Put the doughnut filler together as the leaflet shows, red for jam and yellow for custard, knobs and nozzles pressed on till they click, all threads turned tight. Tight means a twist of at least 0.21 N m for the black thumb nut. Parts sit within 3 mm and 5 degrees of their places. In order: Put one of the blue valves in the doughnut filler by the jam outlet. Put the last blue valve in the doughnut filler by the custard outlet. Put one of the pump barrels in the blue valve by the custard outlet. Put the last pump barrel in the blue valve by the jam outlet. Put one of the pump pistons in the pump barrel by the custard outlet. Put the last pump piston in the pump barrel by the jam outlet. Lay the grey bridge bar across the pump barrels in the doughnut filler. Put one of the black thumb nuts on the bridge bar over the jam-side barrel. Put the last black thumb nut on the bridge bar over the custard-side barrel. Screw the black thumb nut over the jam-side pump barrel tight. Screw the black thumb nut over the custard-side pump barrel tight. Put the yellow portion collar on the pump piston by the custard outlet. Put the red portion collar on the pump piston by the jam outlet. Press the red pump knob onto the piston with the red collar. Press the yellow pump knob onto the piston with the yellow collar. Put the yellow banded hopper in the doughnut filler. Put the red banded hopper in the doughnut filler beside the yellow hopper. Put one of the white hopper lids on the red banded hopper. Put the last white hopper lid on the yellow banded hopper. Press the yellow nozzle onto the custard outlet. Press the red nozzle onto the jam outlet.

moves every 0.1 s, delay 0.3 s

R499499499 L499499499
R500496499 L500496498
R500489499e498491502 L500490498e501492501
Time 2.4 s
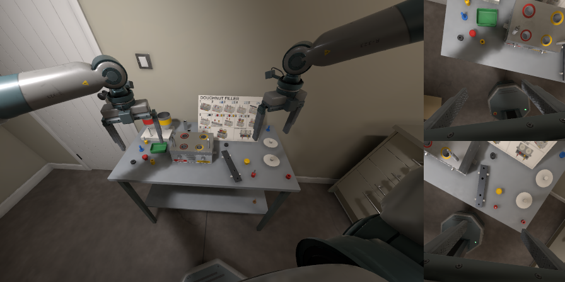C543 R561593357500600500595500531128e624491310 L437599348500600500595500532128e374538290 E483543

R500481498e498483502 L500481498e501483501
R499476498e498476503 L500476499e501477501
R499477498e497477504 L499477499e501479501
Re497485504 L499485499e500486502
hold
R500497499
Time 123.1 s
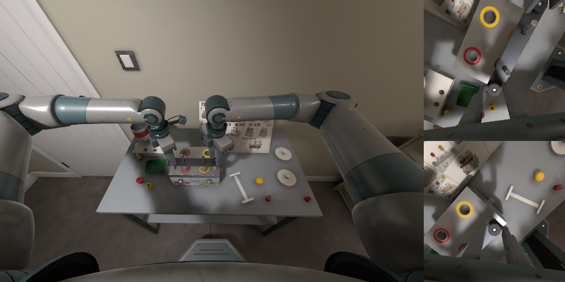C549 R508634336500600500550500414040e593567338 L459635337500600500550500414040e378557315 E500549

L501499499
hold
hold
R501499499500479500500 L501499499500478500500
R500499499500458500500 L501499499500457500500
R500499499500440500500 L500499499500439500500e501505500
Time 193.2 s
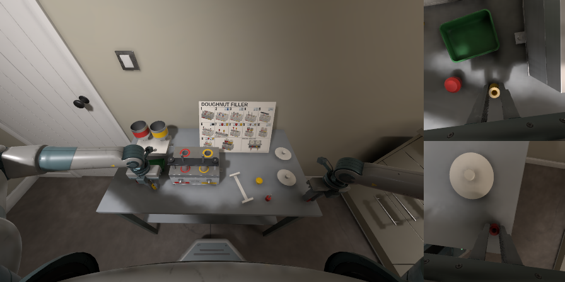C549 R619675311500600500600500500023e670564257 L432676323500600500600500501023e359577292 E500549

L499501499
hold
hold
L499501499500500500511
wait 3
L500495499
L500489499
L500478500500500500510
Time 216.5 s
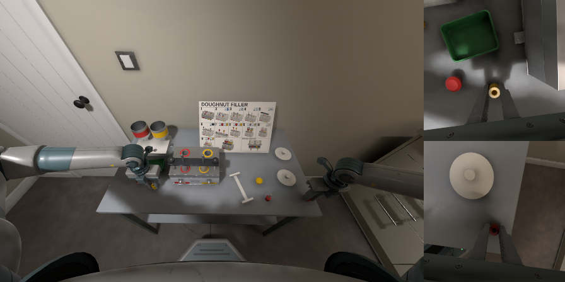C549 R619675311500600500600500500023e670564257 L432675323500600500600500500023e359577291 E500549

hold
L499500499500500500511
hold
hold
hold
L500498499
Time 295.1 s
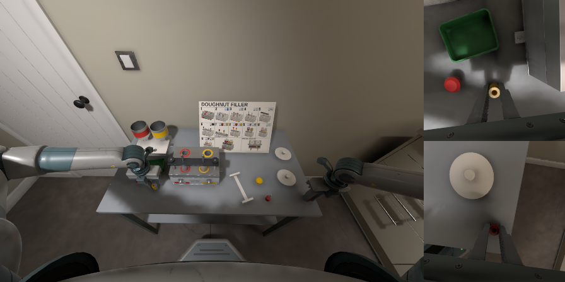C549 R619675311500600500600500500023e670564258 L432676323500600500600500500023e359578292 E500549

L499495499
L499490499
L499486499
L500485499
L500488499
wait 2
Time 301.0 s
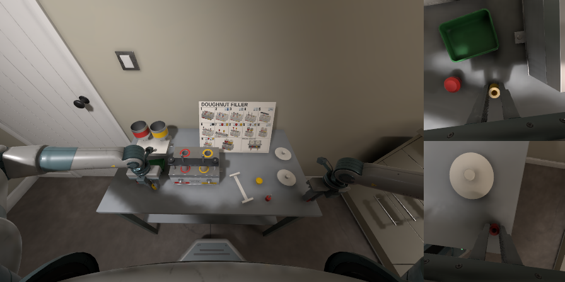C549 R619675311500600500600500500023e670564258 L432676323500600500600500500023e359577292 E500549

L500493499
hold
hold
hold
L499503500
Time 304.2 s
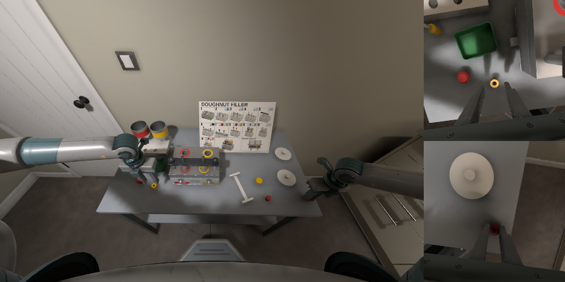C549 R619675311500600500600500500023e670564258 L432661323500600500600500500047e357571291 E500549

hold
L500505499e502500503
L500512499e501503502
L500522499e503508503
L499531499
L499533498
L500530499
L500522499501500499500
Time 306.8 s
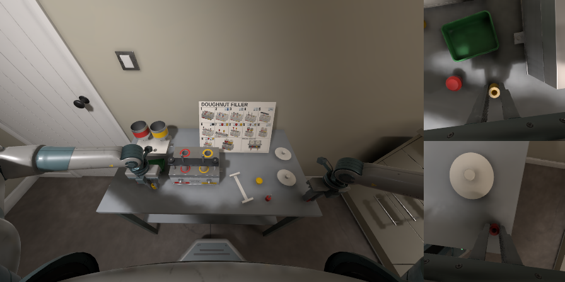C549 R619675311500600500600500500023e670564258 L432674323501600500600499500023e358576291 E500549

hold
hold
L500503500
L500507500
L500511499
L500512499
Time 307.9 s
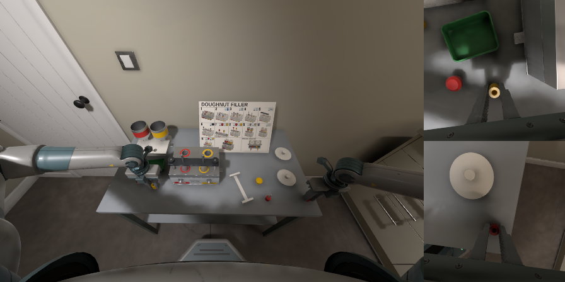C549 R619675311500600500600500500023e670564258 L432675323500600500600500500023e359577291 E500549

hold
hold
L501492500
L503482500
L507464501
L512449502e502475511
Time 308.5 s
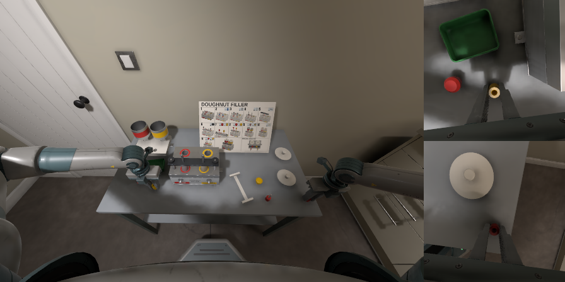C549 R619675311500600500600500500023e670564258 L432676323500600500600500500023e359578291 E500549

L518438503
L522433504
L526433504
L529434505
L534436506
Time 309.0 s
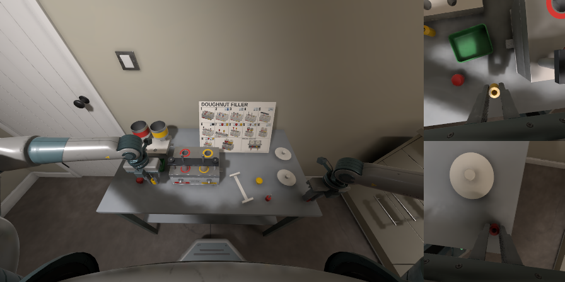C549 R619675311500600500600500500023e670564258 L436660324501600501600499500023e359571294 E500549

L538439507
L543442508e536468539
L547446509
L553452510
L557458511
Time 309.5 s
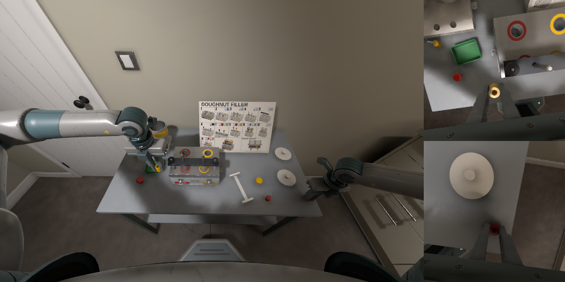C549 R619675311500600500600500500023e670564258 L449634327500600501600500501023e365560304 E500549

L562467511500500500500
L565475512
L567486513e565488536
L565495513e563494531
L553502510
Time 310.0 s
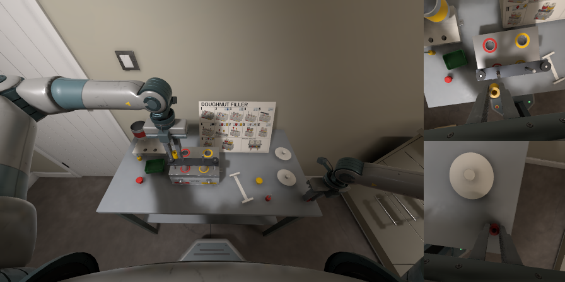C549 R619675311500600500600500500023e670564257 L470617332500600500600500500023e384549321 E500549

L539506507
L522505503
hold
hold
hold
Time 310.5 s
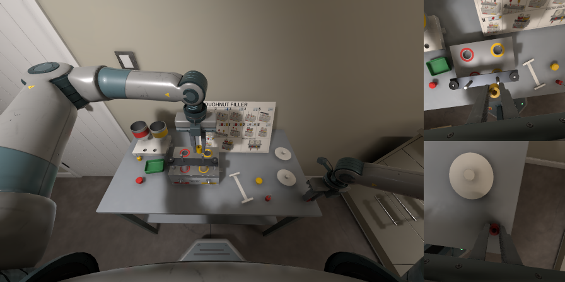C549 R619675311499600500600501500023e669564257 L492616337500600500600500501023e406547333 E500549

hold
L499505499
L499512499
L499515499
L499514499
L499513499
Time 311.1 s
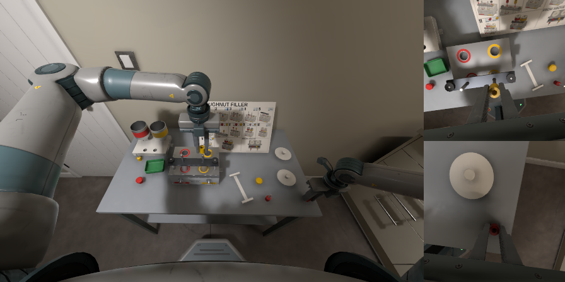C549 R619675311500600500600500500023e669564257 L494617337500600500600500500023e409548334 E500549

L499514499
L499518499
L499523499
L499527499
L499528499
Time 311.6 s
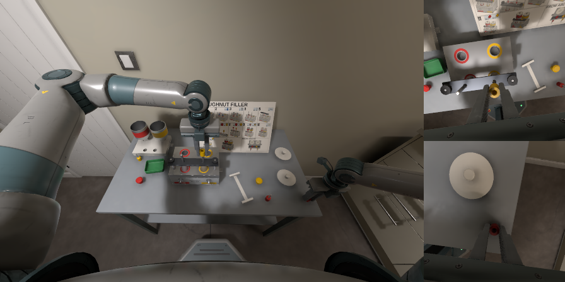C549 R619675311500600500600500500023e669564257 L494623337500600500600500500023e409552334 E500549

L499524499
L499517499
L499510499
hold
hold
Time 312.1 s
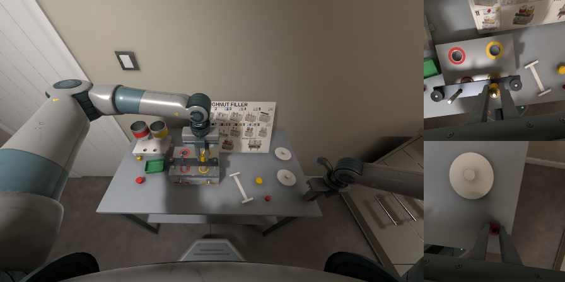C549 R619675311500600500600500500023e669564257 L494633337500600500600500501023e409558334 E500549

hold
hold
R497492500 L499499499500500500511
R492485501
R478474504
R462467506e495499522
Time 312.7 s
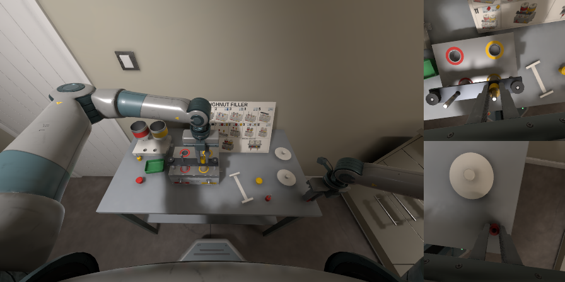C549 R619675311500600500600500500023e669564257 L494636337500600500600500500023e409560334 E500549

R449463508e492500534
R442463510 L499498499
R439464511 L499492499
R437465511 L499482499
R436466511 L498468498
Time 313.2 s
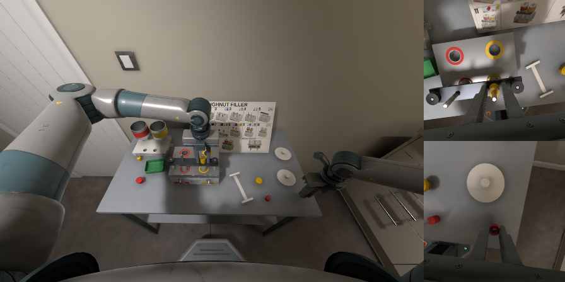C549 R609666313500600500600500500023e668564262 L494636337500600500600500501034e409560334 E500549

R436467510 L494456498
R435468510 L484450498
R435469511e460499567 L472452497500500500504
R435470511 L456464495e459475482
R434470511 L442478494500500500504
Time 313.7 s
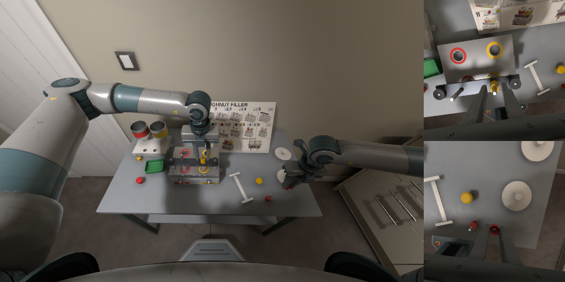C549 R585652317500600500600500500023e660566282 L494628337500600500600500500034e409555334 E500549

R434470511 L433494494
R434470511 L431506494500500500505
R434471511 L431516494
R434472511e436487552 L433523494500500501504
R434472511 L434528494
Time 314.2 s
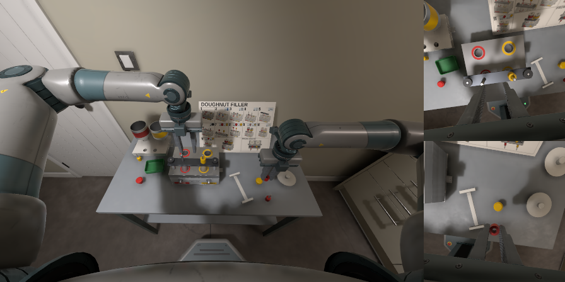C549 R560641321500600500600500500023e643565308 L477615335500600501600500500042e393547326 E500549

R434473511 L436531494500500501504
R434473511 L437534494e452515452
R434474512 L439536494
R434475512 L441538495500500500500
R434476511 L443541495
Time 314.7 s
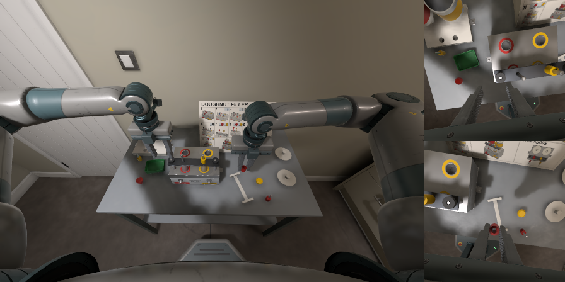C549 R534630325500600500600500500023e619560328 L451624333500600501600500500055e370553308 E500549

R433476511 L445543495
R433478511 L447545495
R433480512 L451548495
R433482512 L457549496
R434486512 L469543497
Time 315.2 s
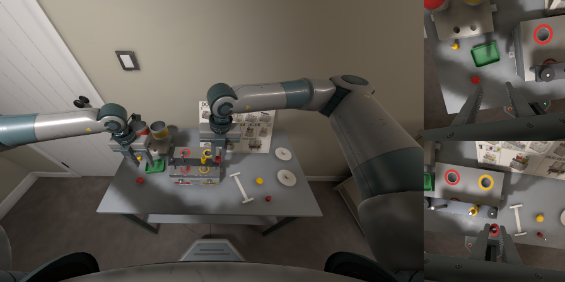C549 R508620330500600500600500500023e592555339 L428640331501600500600499500055e355560289 E500549

R437492511 L481533498
R450500508 L492519498
R466506505 L498509498
R483507502 L500502499
hold
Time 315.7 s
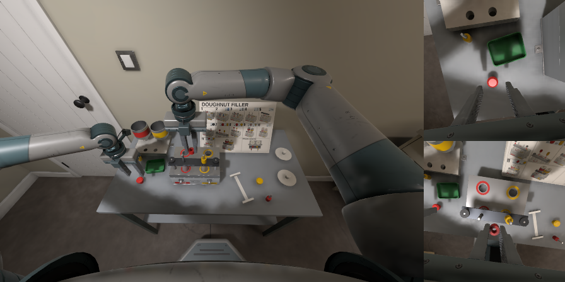C549 R481614335501600499600499500023e566551342 L412658330501600500600499500055e350565278 E500549

R499502500
hold
hold
hold
hold
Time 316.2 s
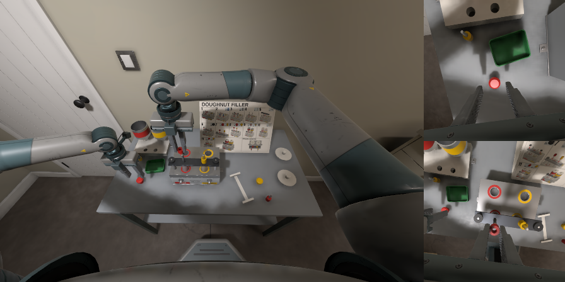C549 R472616336500600500600500500023e557552342 L412660330500600500600500500055e350566277 E500549

hold
R503499499 L503498499
hold
hold
hold
hold
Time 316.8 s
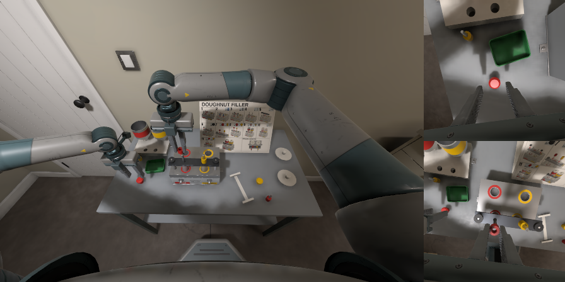C549 R472616336500600500600500500023e557552342 L412660330500600500600500500055e350566277 E500549

R502505499 L501504499
R502510499 L501510499
R502514499 L500521498e504506506
R502513499e499506500 L500529499e502504505
R501512499 L501531499e506511508
R501513499 L501528499
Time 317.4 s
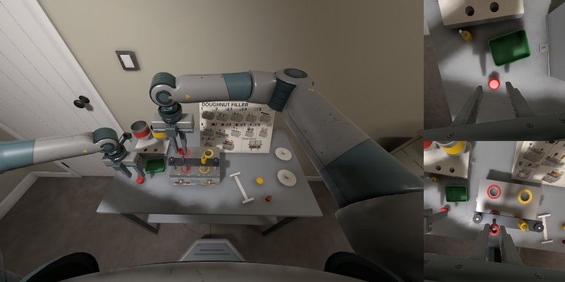C549 R473618336500600500600500500023e558553342 L412662330500600500600500500055e350567278 E500549

R501518499 L501521498
R501523499 L501513499
R501527499
R501528499 L501502499500500500460
R501523499 L501500499500500500460
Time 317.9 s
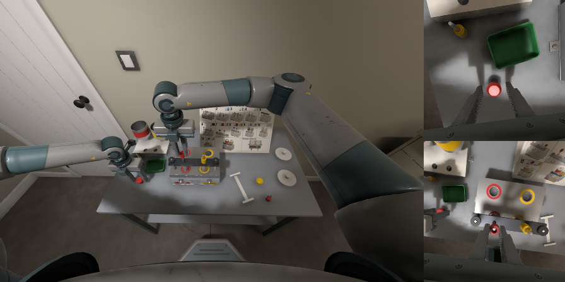C549 R473624336500600500600500500023e558556342 L412673330500600500600500500055e352571280 E500549

R501517498 L501499499500500500460
L501499499500500500490
L501499499500500500490
L501499499500500500490
R501500499
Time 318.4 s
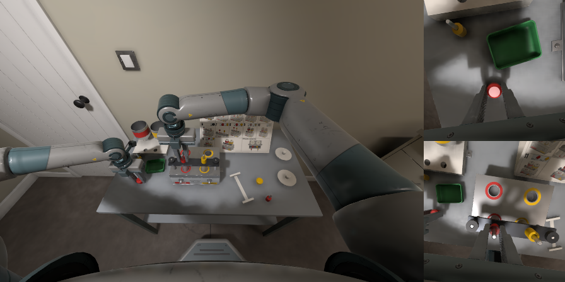C549 R473634336500600500600500500023e558562342 L412674330500600500600500500032e352571280 E500549

hold
hold
hold
R501499499500500500511
hold
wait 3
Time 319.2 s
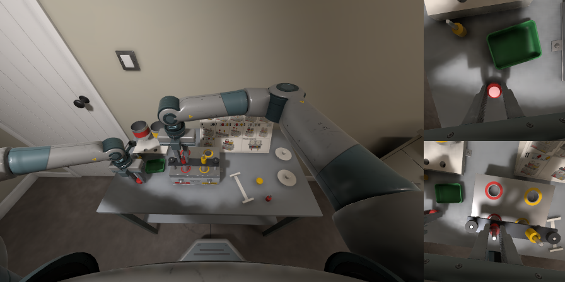C549 R473635336500600500600500500033e558563342 L412674330500600500600500500032e352571280 E500549

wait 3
R501498499 L501498499
R501491499 L501490499
R502482499 L503480500
R504467498 L509462500
R508455498 L517449500
R516447498 L527439501
R528445497500500500504 L536437502
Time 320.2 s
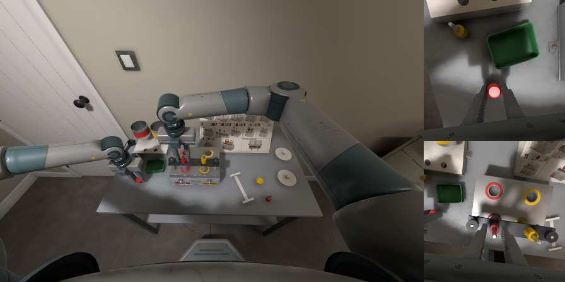C549 R473632336500600500600500500034e558562342 L412671330501600500600499500032e352571280 E500549

R542453496 L543439503e516480531
R556465496500500499504 L548442504
R565482495 L552445504
R570496494499500499504 L555447504
R570509493499500500500 L557450504
